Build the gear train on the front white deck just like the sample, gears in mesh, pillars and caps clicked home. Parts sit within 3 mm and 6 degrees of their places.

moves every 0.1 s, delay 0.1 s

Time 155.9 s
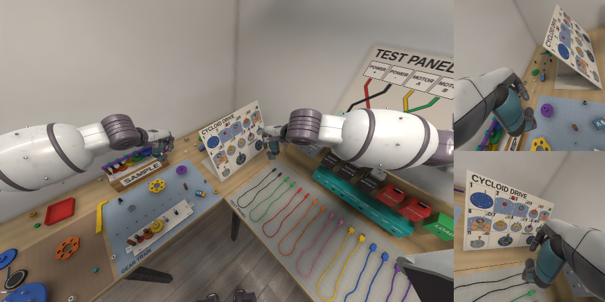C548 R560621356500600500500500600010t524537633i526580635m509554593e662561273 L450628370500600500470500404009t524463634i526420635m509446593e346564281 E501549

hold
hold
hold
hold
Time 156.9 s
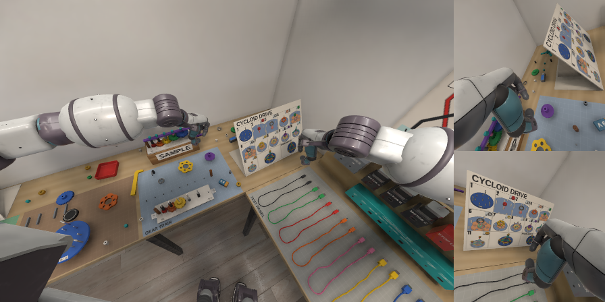C550 R576620347500600500514500599010t524537633i526580635m509554593e666560251 L472629378500600500457500410017t524468634i525415635m509446593e356565305 E509550

L520510531500503500500
L525513540500503500500
L529515545500503500500e534510532
L530515547501504500500e537508532
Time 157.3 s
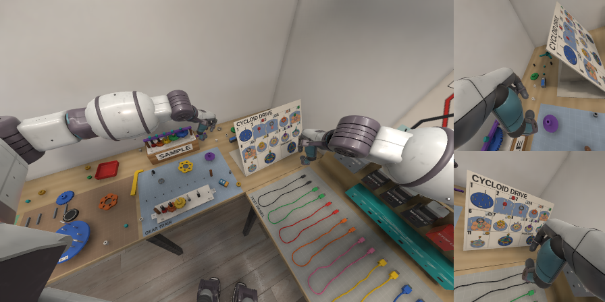C550 R576620347500600500514500599010t524537633i526580635m509554593e666560251 L481634393500600499453499412018t524469634i525414636m509446593e367569315 E509550

L530515548501504500500e539509530
L531515548501504500500e541510529
L531516548501504500500e543510528
L531517548501504500500e544509526
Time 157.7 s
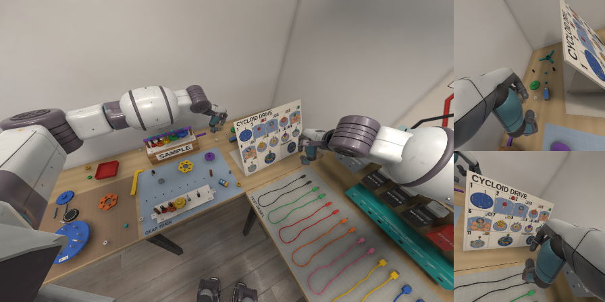C550 R576620347500600500514500599010t524537633i526580635m509554593e666560251 L493640413500600499448499415018t524469634i525414636m509446593e384572328 E509550

L531516548501503499500e546508524
L530515548501503500500e549507522
L530516547501504500500e552507521
L530516546502504500500e554507519
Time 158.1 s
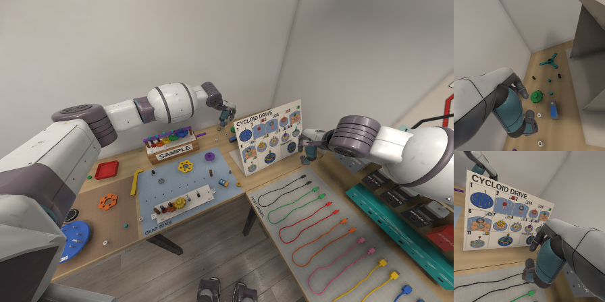C550 R576620347500600500514500599010t524537633i526580635m509554593e666560251 L506646432500600498443498418018t524469634i525414636m509446593e404575338 E509550

L527520542502503500500e553509515
L523524536502502500500e550511510
L516529526501502500500e541513505
L509533516e531515501
